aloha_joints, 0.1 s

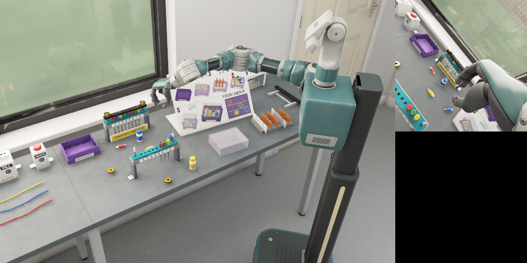R joints 89 21 -78 86 43 -94 78, 668 -26 279, 13 -4 -99, 93 -34 13, 25, tips 15 27 124, 24 67 126, 7 67 125, -10 40 66, -21 39 60. Torso joints 702. Base. Camera 221 1261 1163, 18 -78 -61, -97 -23 1
[1.545, 0.374, -1.361, 1.506, 0.755, -1.637, 1.369, 0.26, 0.015, 0.027, 0.124, 0.024, 0.067, 0.126, 0.007, 0.067, 0.125, -0.010, 0.040, 0.066, -0.021, 0.039, 0.060, 0.702, 0.000, 0.000, 0.000]

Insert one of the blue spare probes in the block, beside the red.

[1.560, 0.516, -1.339, 1.598, 0.725, -1.570, 1.339, 0.27, 0.015, 0.027, 0.124, 0.024, 0.067, 0.126, 0.007, 0.067, 0.125, -0.010, 0.040, 0.066, -0.021, 0.039, 0.059, 0.698, 0.000, 0.000, 0.000]
